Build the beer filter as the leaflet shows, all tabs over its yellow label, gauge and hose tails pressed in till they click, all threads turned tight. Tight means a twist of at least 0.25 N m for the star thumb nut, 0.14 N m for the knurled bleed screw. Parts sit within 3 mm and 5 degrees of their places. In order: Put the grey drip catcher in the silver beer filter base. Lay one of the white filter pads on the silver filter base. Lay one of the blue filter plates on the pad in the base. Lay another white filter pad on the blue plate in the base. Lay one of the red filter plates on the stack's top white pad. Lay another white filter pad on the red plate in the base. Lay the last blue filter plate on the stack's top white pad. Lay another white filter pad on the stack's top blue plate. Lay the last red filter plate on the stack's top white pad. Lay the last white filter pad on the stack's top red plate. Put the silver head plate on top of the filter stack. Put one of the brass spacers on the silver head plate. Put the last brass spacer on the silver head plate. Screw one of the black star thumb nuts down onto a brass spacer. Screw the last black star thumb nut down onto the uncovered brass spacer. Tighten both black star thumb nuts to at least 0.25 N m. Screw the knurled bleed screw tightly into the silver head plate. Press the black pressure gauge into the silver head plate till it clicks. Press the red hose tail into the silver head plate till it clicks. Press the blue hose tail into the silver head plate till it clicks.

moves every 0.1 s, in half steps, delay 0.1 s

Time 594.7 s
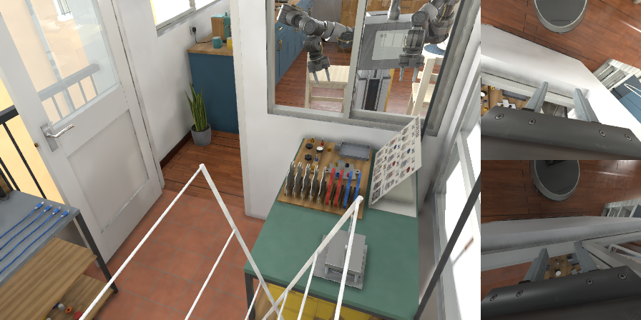C537 R604700683535594494592465483050e558624747 L707695666502599490597496476050e752589699

R559514485495516465500 L556498576484496491500e528476527
R558514484495516465500 L569506565495492487500e522484518
R556514483497514466500 L581516555505490482500e516492509
R556514483497514466500 L592522550513490478500e516498499
R555512485494516467500 L591524544518490478500e522508479
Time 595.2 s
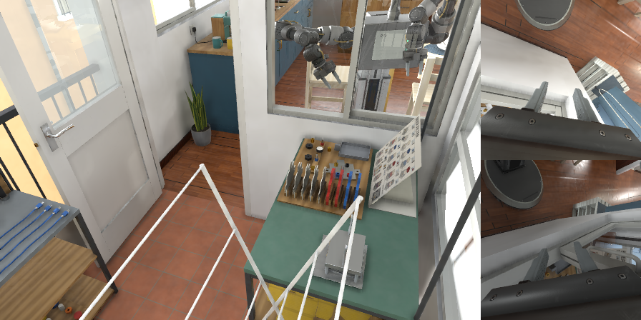C537 R619704680561578484573437473050e551646749 L725697685514598483597483482050e759583706

R556512483495516465500 L580522539518490481500e528518463
R556512483495516465500 L560516530514492483500e519516469
R553512484497516466500 L539510518508494489500
R552512485495514465500 L520506509505496493500
R552512488494514467500 L508502506
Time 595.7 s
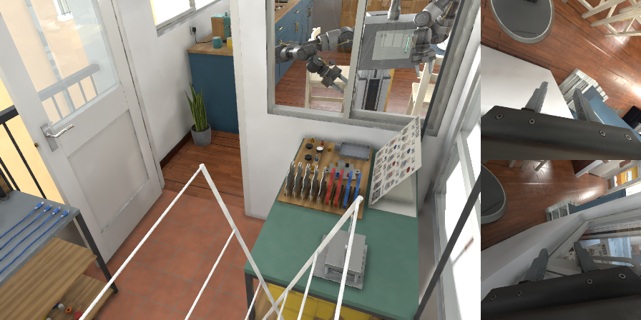C537 R634707675579554471545417467050e551680751 L741701692528596496595471486050e764586700

R550514488494516467500e530598523
R546518491493518468500
R538522498491520471500
R531526505488522472500
R526530508487522474500
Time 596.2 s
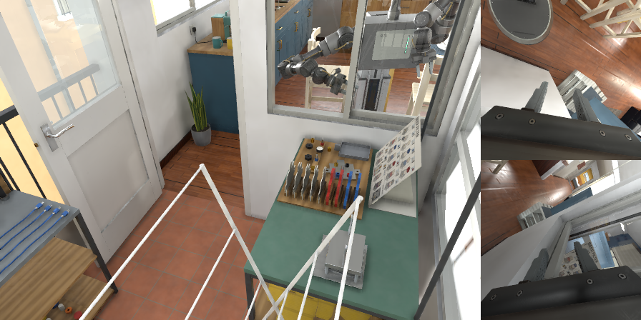C537 R646712673585527455513406468050e560708758 L742701693529596497595471487050e764586700

R523530509487522474500
R523530509487524474500
R525532510486524475500
R524532512486524475500
R522532511487522474500
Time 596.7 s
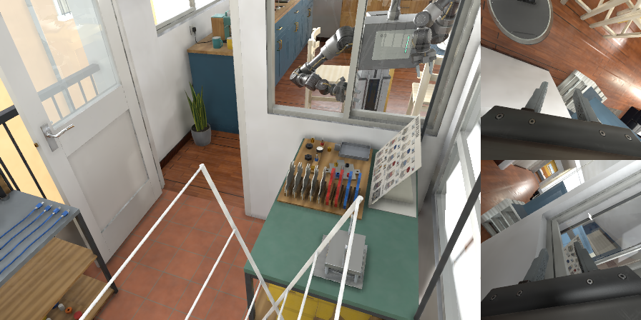C537 R653722676575497434481403483050e589736783 L742701693529596497595471487050e764586700

R521532512487522474500
R521532512487524474500
R521532512487524474500
R521532512486522475500
R518534513486522475500
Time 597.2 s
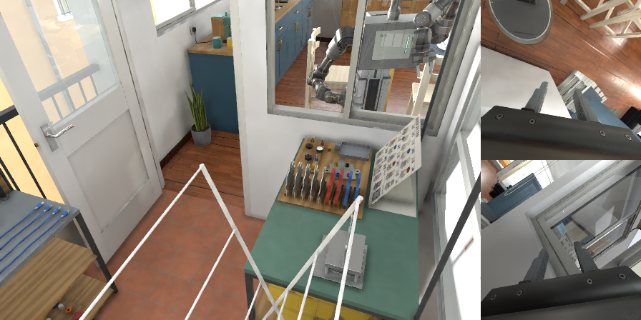C537 R658730679557473423458409500050e613744796 L742701693529596497595471487050e764586700

R518534513487522474500
R520534514487524474500
R520534514487524474500
R517530514487520476500
R514528512488518479500
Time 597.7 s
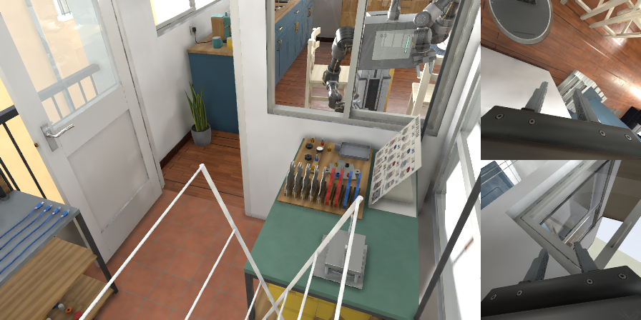C537 R663739683531452418439424522050e640746802 L742701693529596497595471487050e764586700

R511522508491514484500
R507514505495510489500
R503506502497504493500
hold
hold
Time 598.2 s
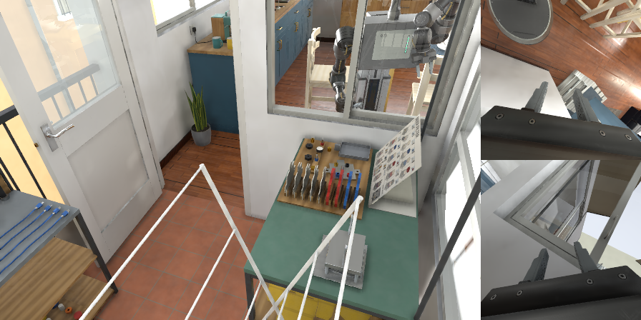C537 R665743685517444419434432532050e651747801 L742701693529596497595471487050e764586700

hold
B500500498
B500500494
B500500489
B501500483
B501500476
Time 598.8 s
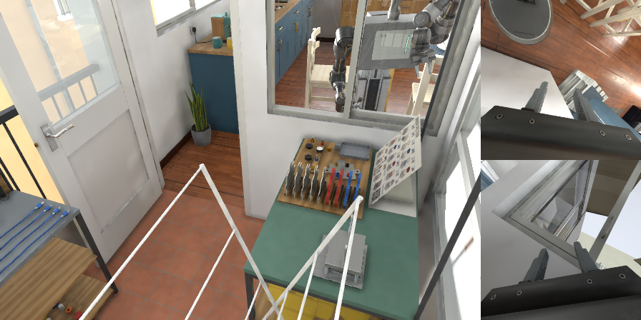C537 R663743686515444418435432534050e652747803 L739701692529596496594471484050e762586698

R497500500 L498500499 B501500471
B501500466
L499498502500502500500 B501500461
B501500456
R500500500500502500500 L498500499 B501500451
